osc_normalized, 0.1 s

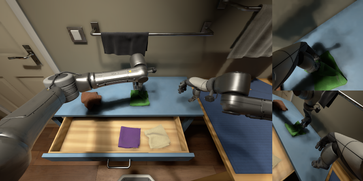R 529 -266 947, 11 6 -99, 88 47 12, 47, tips 13 19 134, 25 82 135, 7 82 135, -11 83 132. L 637 -24 858, -40 -4 -92, -91 -11 40, 0, tips 18 -45 134, 25 -59 135, 7 -58 135, -11 -53 132. Base. Head 0 47. Camera 135 -2 1412, 68 0 -73, 0 -100 0

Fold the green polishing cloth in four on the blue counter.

[0.000, 0.000, 0.000, 0.000, 0.000, 0.000, 0.10, 0.000, 0.000, 0.000, 0.000, 0.000, 0.000, 0.000, 0.000, 0.000, 0.000, 0.000, 0.000, 0.006, 0.000, -0.013, 0.000, 0.007, -0.002, 1.00, 0.000, 0.000, 0.000, 0.000, 0.000, 0.000, 0.000, 0.000, 0.000, 0.000, 0.000, 0.000, 0.000, 0.000, 0.000, 0.000, 0.000]
